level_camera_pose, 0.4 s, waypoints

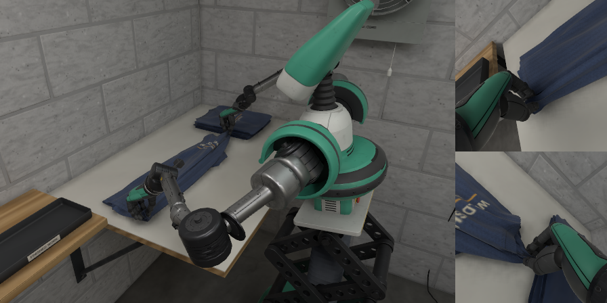R 6 708 1532, 2 100 -1, -89 2 47, 2, tips 15 34 125, 21 49 125, 3 52 126, -13 47 121, -28 50 110. L -259 732 946, 1 100 3, 88 0 -47, 0, tips 17 -41 124, 21 -56 126, 5 -53 126, -13 -47 122, -28 -49 109. Base. Camera 1563, 1 47 88, 100 -1 0
R501677633502600499411502547002t500500500i500500500m500500500r500500500l500500500 L435683486501600503588500453000t500500500i500500500m500500500r500500500l500500500 B500500500

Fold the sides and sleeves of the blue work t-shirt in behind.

R499683635501600499411502546000t504533485i498481491m502490494 L435683486502600504589500453000t503463478i498524488m500511493
